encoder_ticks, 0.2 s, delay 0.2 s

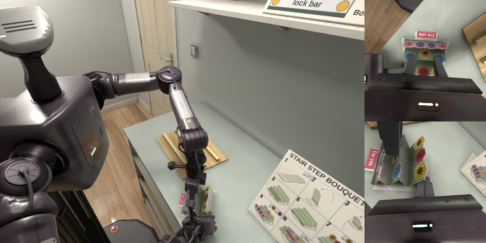R joints 58 55 -101 102 -4 -3 31, 501 -74 26, 45 68 -58, 88 -23 41, 0. L joints 92 10 -110 88 -70 4 152, 449 1 72, -3 0 -100, 28 96 -1, 39. Torso joints 786. Base. Camera 416 -489 787, 0 81 -59, 100 -3 -4
2705,2675,902,3209,2007,2019,2395,0,3100,2162,793,3055,1246,2095,3781,39,786,0,0,2048

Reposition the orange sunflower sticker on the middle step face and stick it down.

2708,2673,901,3209,1999,2015,2396,0,3072,2163,784,3046,1263,2076,3788,39,786,0,0,2048
